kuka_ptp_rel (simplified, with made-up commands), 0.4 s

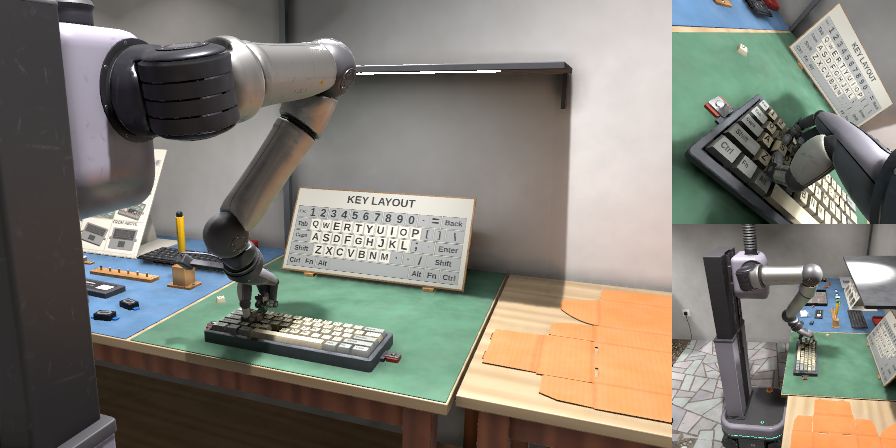R joints 102 11 22 133 -163 -69 155, 334 -73 29, 0 0 -100, 100 -1 0, 6, tips 14 25 91, 15 51 92, 6 37 56, -9 35 49. Torso joints 807. Base. Camera -497 -587 421, 89 39 -22, 40 -92 -1

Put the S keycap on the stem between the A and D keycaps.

PTP_REL {A1 -0.25, A2 -0.03, A3 -0.02, A4 -0.13, A5 -0.11, A6 -0.10, A7 0.04}
GRIP(6.0)
SET_thumb({thumb_x -0.7, thumb_y -4.2, thumb_z 1.0})
SET_index({index_x -0.6, index_y 4.9, index_z 1.7})
